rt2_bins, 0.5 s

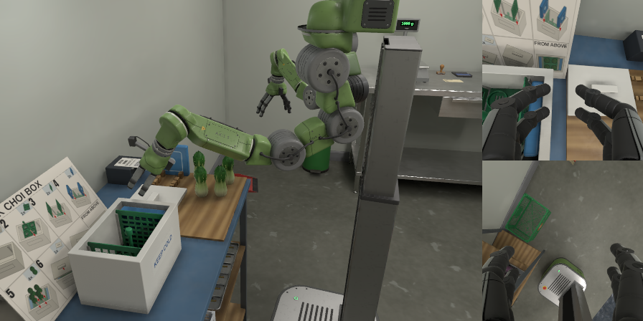R 361 -485 187, 10 -11 -99, -77 -64 -1, 126, tips 18 -74 147, 18 74 147, -18 74 147, -18 -74 147. L 559 367 216, 57 -3 -82, 12 -99 12, 33, tips 18 25 146, 18 -24 147, -18 -26 147, -18 26 146. Base. Camera -26 1199 759, 28 -86 -44, -95 -31 -1

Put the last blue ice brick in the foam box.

0 128 128 128 128 128 128 0 128 128 128 128 128 128 128 128 128 128 128 128 156 42 133 134 128 129 188 128 128 129 128 128 128 128 130 128 128 127 128 128 128 128
